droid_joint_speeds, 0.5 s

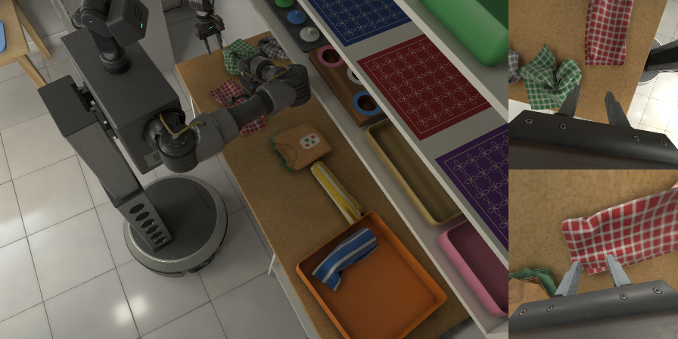R joints 90 3 -120 98 -61 -7 10, 464 -52 891, 5 0 -100, 10 99 0, 48. L joints 97 47 -111 115 -58 3 62, 475 248 992, 3 -28 -96, -100 8 -5, 45. Torso joints 824. Base. Camera -63 -752 2175, 27 35 -90, 82 -57 2

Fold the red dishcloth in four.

[0.07, 0.13, -0.06, 0.08, 0.06, 0.03, -0.05, 0.60, 0.03, 0.00, 0.01, 0.01, -0.02, 0.02, 0.02, 0.59, -0.014, 0.000, 0.000, 0.000]
